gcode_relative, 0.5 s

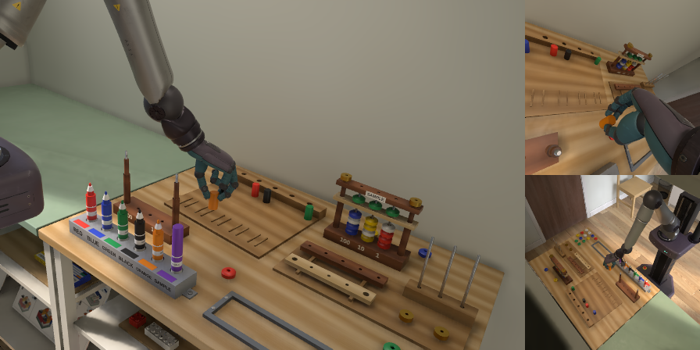R 500 -124 152, -1 -1 -100, 78 -62 0, 13, tips 15 33 124, 24 60 126, 6 61 124, -10 43 56, -22 42 50. Base. Camera -162 -701 616, 75 51 -42, 60 -79 11

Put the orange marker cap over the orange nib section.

G91 G1 X-98.2 Y17.5 Z12.6 A-0.2 B0.8 C-6.4 S0.0
M100 (thumb) -1.5 -9.1 2.9
M100 (index) 0.8 4.2 1.3
M100 (middle) 0.3 4.9 1.8
